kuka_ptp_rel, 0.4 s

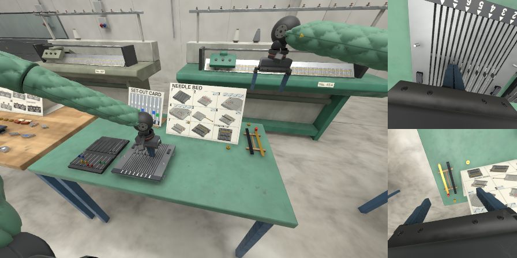R joints 108 41 -92 95 -76 98 -125, 803 -184 369, 0 0 -100, 0 100 0, 110. L joints -48 127 25 129 92 -53 61, 579 332 55, 0 0 -100, 1 100 0, 1. Torso joints 666. Base. Head 12 37. Camera 149 19 589, 78 16 -60, 20 -98 0

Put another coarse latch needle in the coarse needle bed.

L: PTP_REL {A1 -0.03, A2 -0.05, A3 -0.01, A4 -0.08, A5 0.10, A6 0.03, A7 -0.19}
L: GRIP(11.8)
